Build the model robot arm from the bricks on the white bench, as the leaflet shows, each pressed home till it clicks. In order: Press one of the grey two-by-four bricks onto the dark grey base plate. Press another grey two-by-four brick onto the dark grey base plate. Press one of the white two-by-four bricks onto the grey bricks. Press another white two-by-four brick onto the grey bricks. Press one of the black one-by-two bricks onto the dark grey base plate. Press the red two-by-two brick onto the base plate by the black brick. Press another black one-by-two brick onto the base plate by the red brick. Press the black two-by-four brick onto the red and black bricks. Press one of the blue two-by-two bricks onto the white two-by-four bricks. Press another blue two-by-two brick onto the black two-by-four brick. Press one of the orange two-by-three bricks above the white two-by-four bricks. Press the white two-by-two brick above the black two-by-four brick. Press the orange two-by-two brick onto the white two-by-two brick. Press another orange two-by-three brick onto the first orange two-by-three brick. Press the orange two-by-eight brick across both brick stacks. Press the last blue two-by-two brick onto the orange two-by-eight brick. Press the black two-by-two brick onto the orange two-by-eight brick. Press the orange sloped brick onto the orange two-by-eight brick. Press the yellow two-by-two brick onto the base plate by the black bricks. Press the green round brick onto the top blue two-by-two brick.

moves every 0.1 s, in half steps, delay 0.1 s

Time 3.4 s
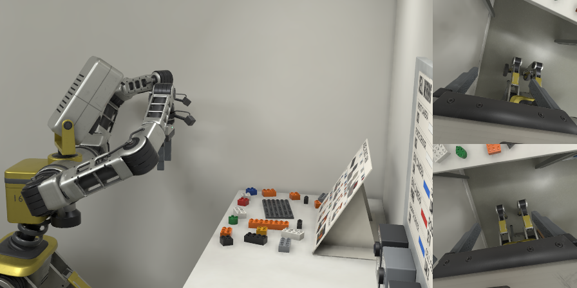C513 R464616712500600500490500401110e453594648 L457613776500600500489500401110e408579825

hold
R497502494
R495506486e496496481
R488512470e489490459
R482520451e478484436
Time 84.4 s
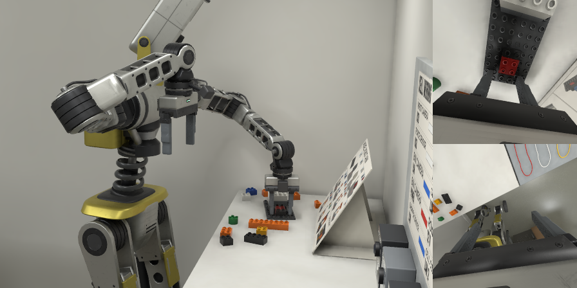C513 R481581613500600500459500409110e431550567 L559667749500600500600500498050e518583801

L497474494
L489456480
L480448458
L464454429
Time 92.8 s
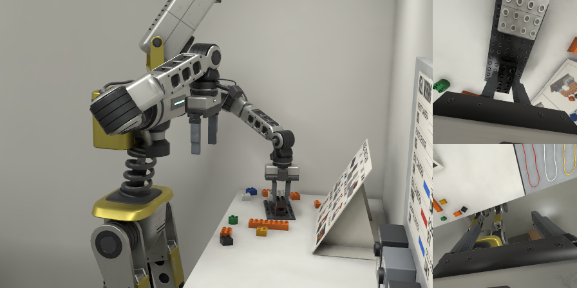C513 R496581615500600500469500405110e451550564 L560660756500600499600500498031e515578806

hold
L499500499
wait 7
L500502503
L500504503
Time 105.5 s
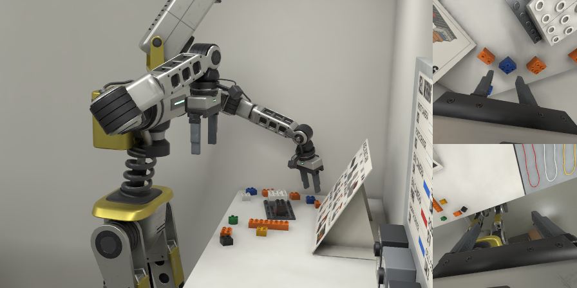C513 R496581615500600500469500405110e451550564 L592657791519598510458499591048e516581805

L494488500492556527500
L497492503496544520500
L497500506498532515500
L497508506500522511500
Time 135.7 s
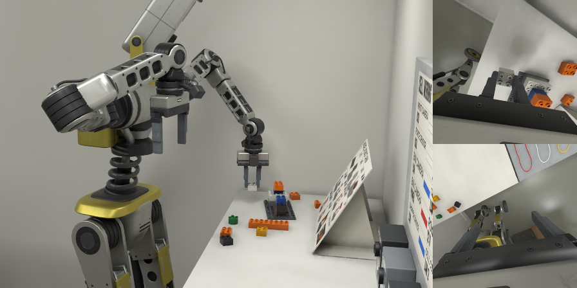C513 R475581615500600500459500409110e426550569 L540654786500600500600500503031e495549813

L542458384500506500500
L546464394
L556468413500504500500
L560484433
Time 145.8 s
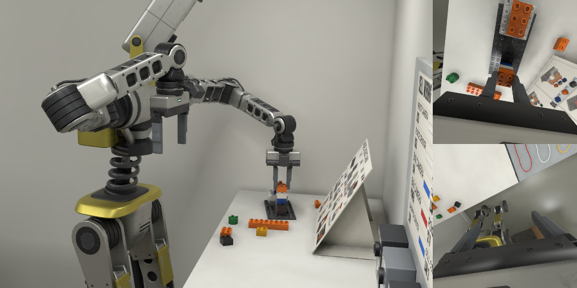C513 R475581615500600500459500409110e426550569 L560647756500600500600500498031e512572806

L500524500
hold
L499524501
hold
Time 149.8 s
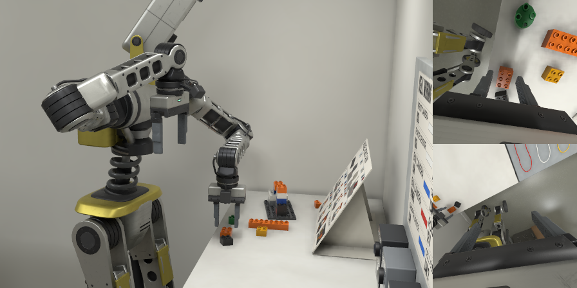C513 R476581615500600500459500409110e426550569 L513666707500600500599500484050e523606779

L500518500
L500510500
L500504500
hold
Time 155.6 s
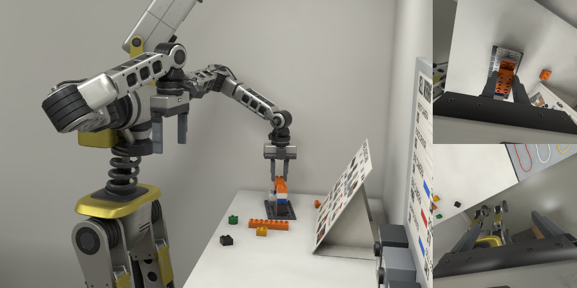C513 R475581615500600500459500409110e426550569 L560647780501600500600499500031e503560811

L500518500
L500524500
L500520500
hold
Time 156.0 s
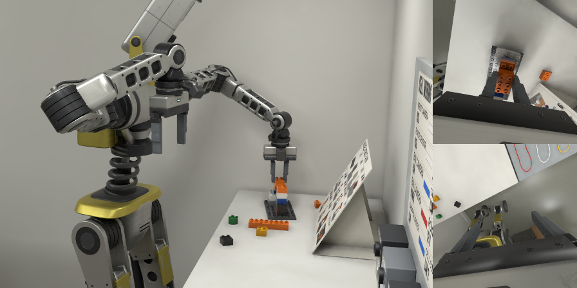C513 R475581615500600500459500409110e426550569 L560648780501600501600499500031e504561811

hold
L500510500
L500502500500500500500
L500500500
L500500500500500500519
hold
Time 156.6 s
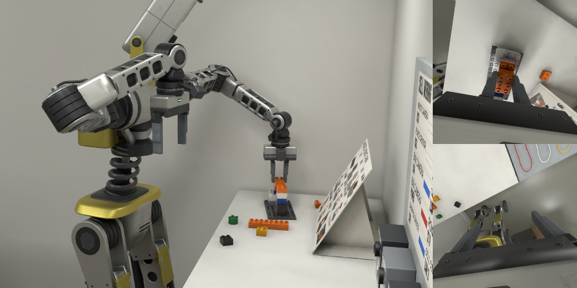C513 R475581615500600500459500409110e426550569 L560648780501600500600499500045e503560811

hold
hold
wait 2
L500490500
L499474496500498500500
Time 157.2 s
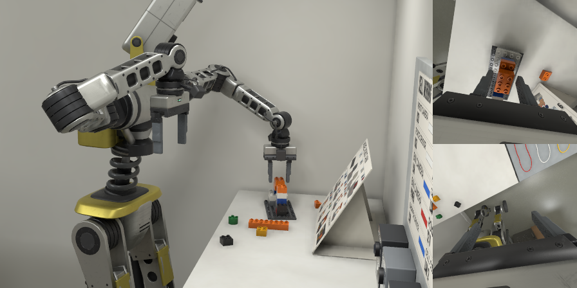C513 R476581615500600500459500409110e426550569 L560647780501600501600499500050e503560811

L498454486500492500500
L494442470500484500500
L488446440500466500500
L482460413500448500500
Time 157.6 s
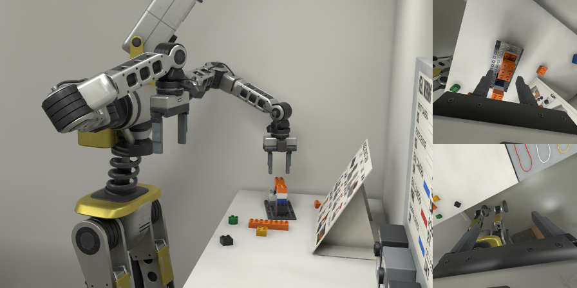C513 R475581615500600500459500409110e426550569 L559637773501600501599499514050e502558812

L478486392500430500500
L476508383500418500500
L473524380499410501500
L475536382499408501500e564572451
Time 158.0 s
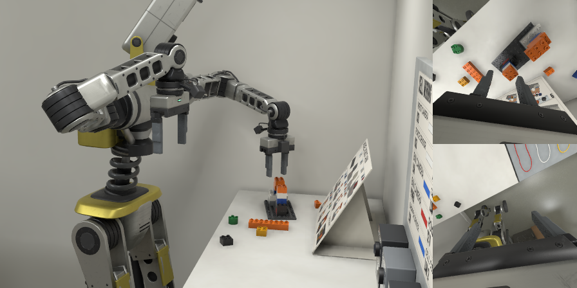C513 R475581615500600500459500409110e426550569 L553637749500600501576499565050e511570807

L476552389500412500500
L480566399501418499500
L482574424500436500500
L488570451499456499500
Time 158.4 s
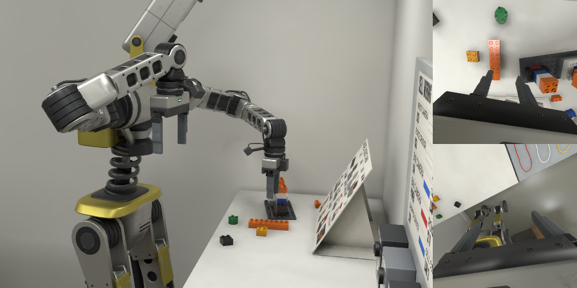C513 R476581615500600500459500409110e426550569 L549651727499600500524500597050e522585795

L494560476499476499500
L498548489
L499534496
L500522497
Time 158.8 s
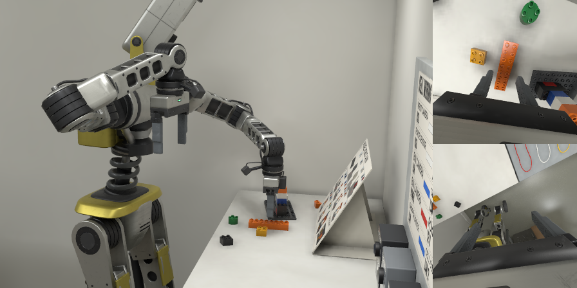C513 R476581615500600500459500409110e426550569 L548660725500600500517500598050e523591791

L500510500
hold
hold
L500514500
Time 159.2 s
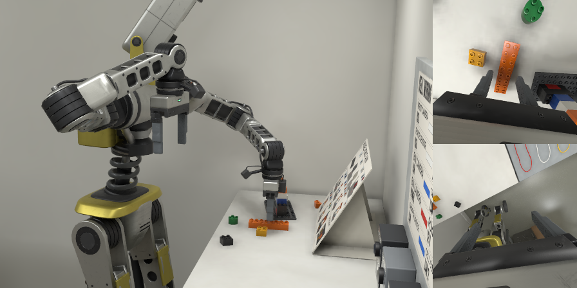C513 R475581615500600500459500409110e426550569 L548662725500600500518500598050e523592791

L500526500
L499530499
L499526499
L500518500
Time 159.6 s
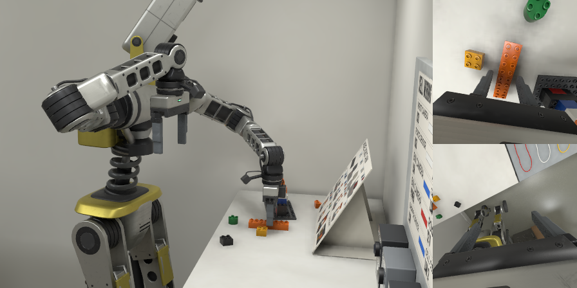C513 R475581615500600500459500409110e426550569 L548667724500600500518500598050e522594790

L500510500
hold
hold
L501500499500500500470
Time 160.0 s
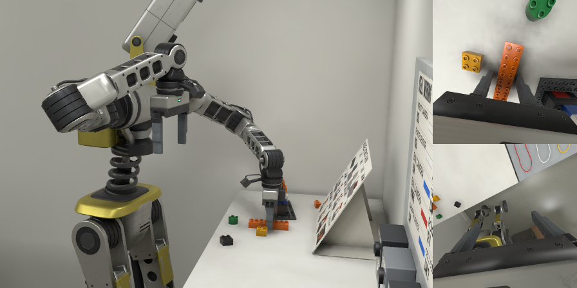C513 R475581615500600500459500409110e426550569 L548669724500600500518500598050e522595789

hold
hold
hold
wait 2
L501488501
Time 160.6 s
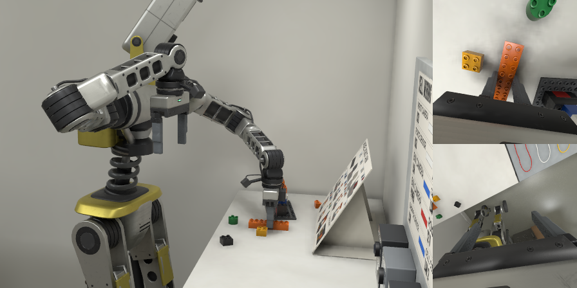C513 R475581615500600500459500409110e426550569 L548669724500600500518500598031e522595789

L501474504
L508452512500490500500
L516434520500476500500
L531422537500450500500
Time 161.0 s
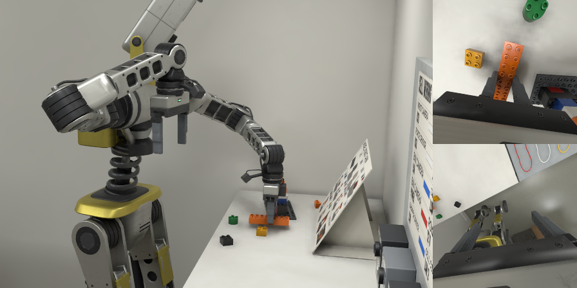C513 R475581615500600500459500409110e426550569 L549661726500600500512500599031e522590792

L542418551500426500500
L543424561501412501500
L540434564501408501500
L531446569500408500500
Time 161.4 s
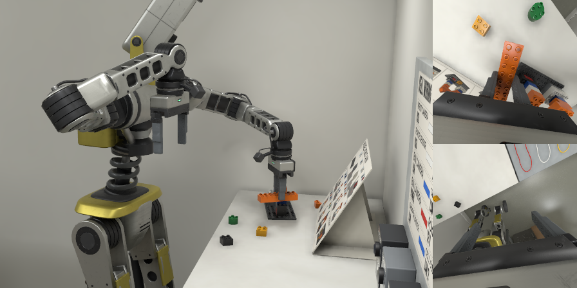C513 R475581615500600500459500409110e426550569 L559643739500600500451500587031e519581799

L523454577500408500500
L511462585500408500500
L502468588501412499500
L494476585501426499500
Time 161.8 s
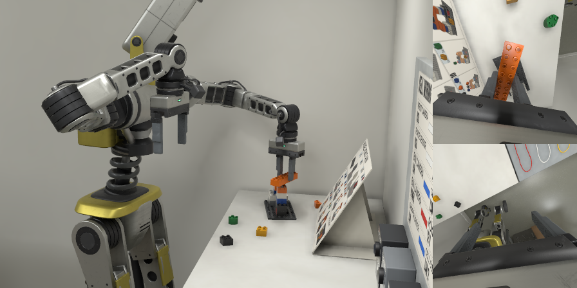C513 R476581615500600500459500409110e426550569 L562635754500600499410500544031e511569807

L490484575500442500500
L492502553501458501500
L495520532501470501500
L497536514500484500500
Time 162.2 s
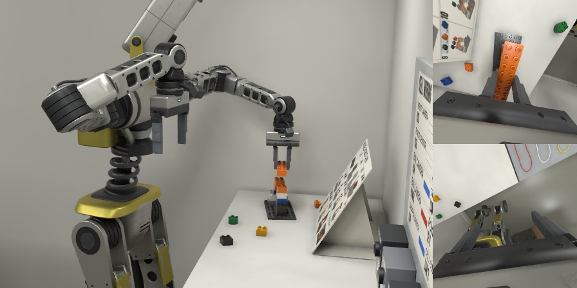C513 R475581615500600500459500409110e426550569 L560634768500600500400500506031e505560811

L500540506
L500532500
L500520500
hold
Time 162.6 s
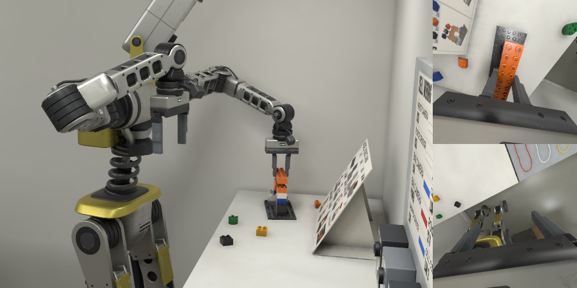C513 R476581615500600500459500409110e426550569 L560641769500600500400500501031e506562810

L500502500
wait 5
L501502501
L500502503
L500504503
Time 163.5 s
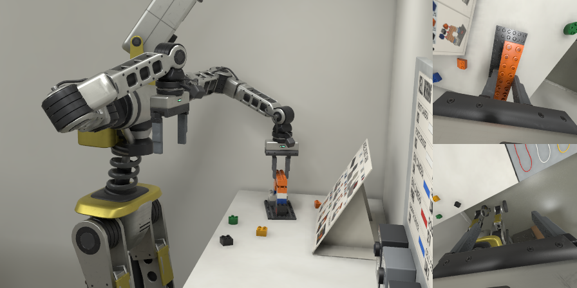C513 R475581615500600500459500409110e426550569 L560642769500600500400500501031e506562810

L499506501
L500514500
L500520500
L499528501
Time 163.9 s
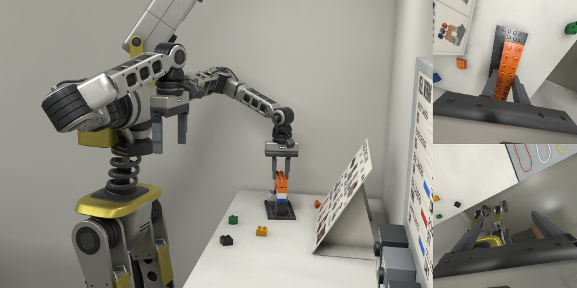C513 R475581615500600500459500409110e426550569 L560643769500600499400500501031e506562810

L499534501
L499534501
L499530501501500501500
hold
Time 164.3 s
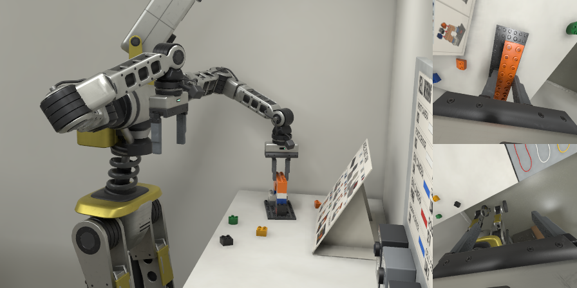C513 R475582615500600500459500409110e426550569 L560643769501600500400501501031e506563810

hold
L500516500
L500504500500500500500
L500500500
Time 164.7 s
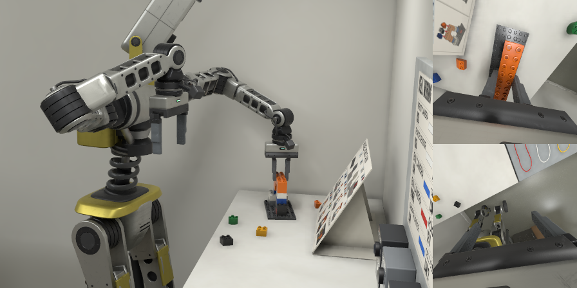C513 R475582615500600500459500409110e426550569 L560643769501600500400501501031e506562810

L500500500500500500519
hold
hold
hold
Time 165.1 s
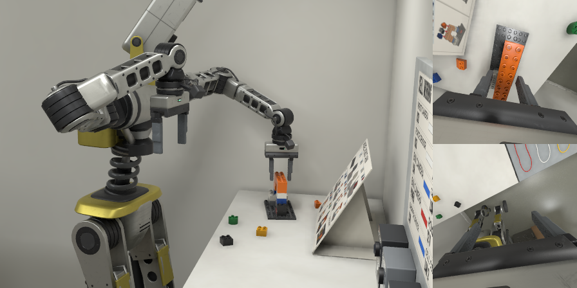C513 R476581615500600500459500409110e426550569 L560643769501600500400501501050e506562810

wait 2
L500490500
L500478500
L508458503500502500500
L518448508503506500500
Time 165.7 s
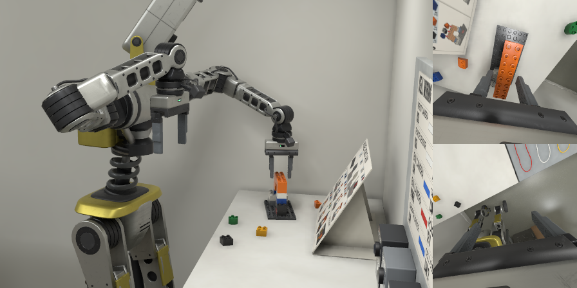C513 R475581615500600500459500409110e426550569 L561639770501600500400501502050e505561811

L537454520508514500500
L558472530513526499500
L583498543521540497500
L600522555529554493500
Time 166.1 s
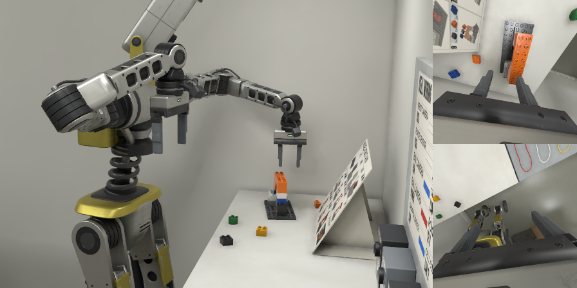C513 R475581615500600500459500409110e426550569 L576633777504599512403501525050e510567808

L610538559533564488500e547552465
L615542559536570483500
L618544557535572476500
L617546552532570473500
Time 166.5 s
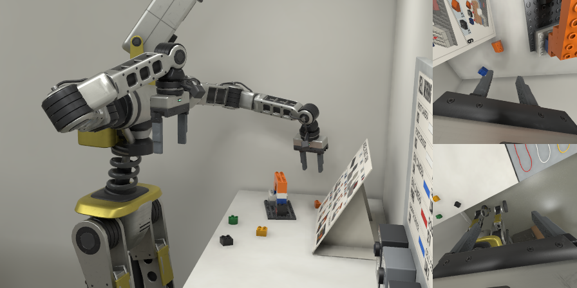C513 R475581615500600500459500409110e426550569 L597641788523593527424501564050e518577801

L611548549526564473500
L600550543519554474500
L578550534513540479500
L556548522508526485500
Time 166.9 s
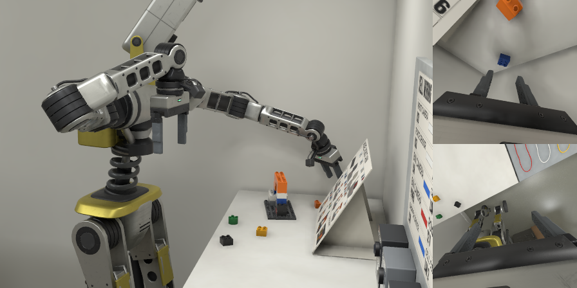C513 R476581615500600500459500409110e426550569 L618651797549583526454500589050e522585795

L535544514503514492500
L518540508
L508528503
L503518500
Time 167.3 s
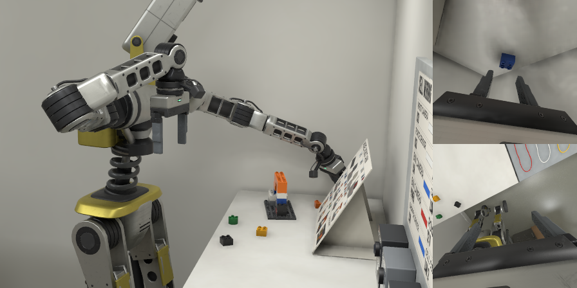C513 R476581615500600500459500409110e426550569 L623659799553581524459500591050e525590789

hold
L500504500
hold
hold
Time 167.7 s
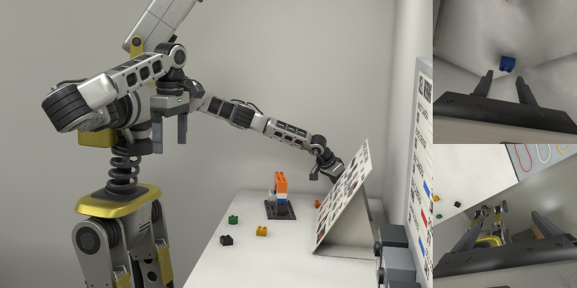C513 R475581615500600500459500409110e426550569 L623660799553581524459500591050e526591788

L500514500
L500526500
L500530500
L500524500
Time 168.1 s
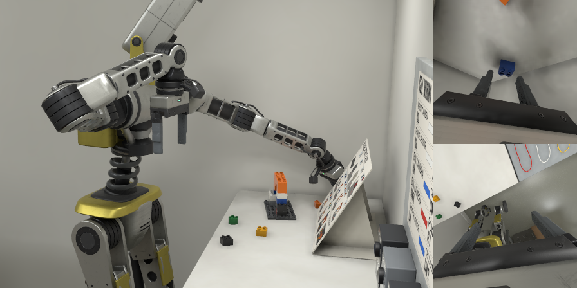C513 R476581615500600500459500409110e426550569 L623665799553581524459500591050e527593786

L500518500
L500512500
hold
hold
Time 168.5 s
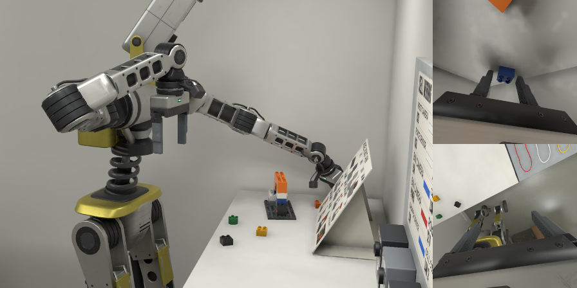C513 R476581615500600500459500409110e426550569 L623667799553581524459500591050e527594784

L500500500500500500470
hold
hold
hold
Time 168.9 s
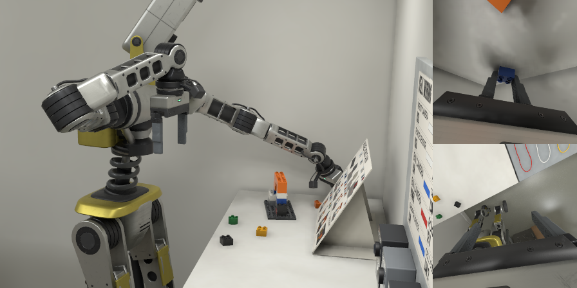C513 R475581615500600500459500409110e426550569 L623667799553581524459500591031e527594784

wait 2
L499488499
L496474498
L482456495
L465442489500504500500
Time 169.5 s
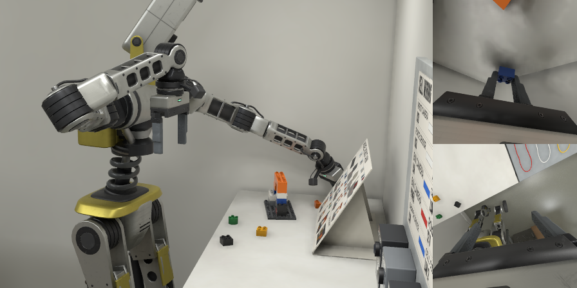C513 R476581615500600500459500409110e426550569 L621662798553581524459500591031e525591789

L441436484500512500500
L423436476500516500500
L408438471499522501500
L395440466499526501500
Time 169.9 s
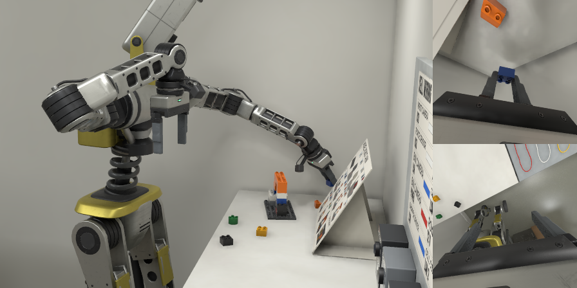C513 R476581615500600500459500409110e426550569 L603647793557580517472500596031e512575806

L387442463499530501500
L383442462499530501500
L387444463499528501500e432388514
L388450465499524501500
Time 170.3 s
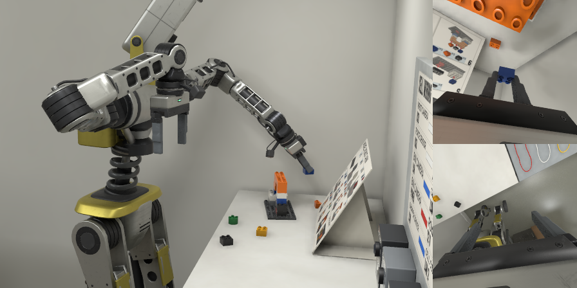C513 R475581615500600500459500409110e426550569 L582636786559580506490499600031e498549812

L399464468499520501500
L415480473499514501500
L438500481499508501500
L461518487
